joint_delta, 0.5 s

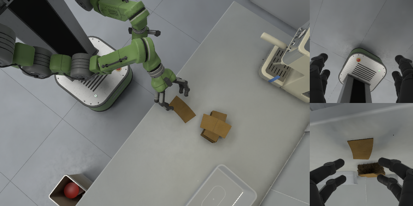R joints -36 19 44 67 111 115 85, 647 54 865, 71 -12 -69, 16 99 0, 63, tips 18 -39 141, 18 40 141, -18 39 141, -18 -39 141. L joints 2 -61 93 86 105 165 -139, 339 207 729, 0 0 -100, 48 -88 0, 126, tips 18 74 147, 18 -74 147, -18 -74 147, -18 74 147. Torso joints 486. Camera 695 -131 1702, -13 14 -98, 80 60 -2

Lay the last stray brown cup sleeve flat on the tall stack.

R515526477477527488510487t500505499i500493498m500494498r500506498 L500500500501500500500500
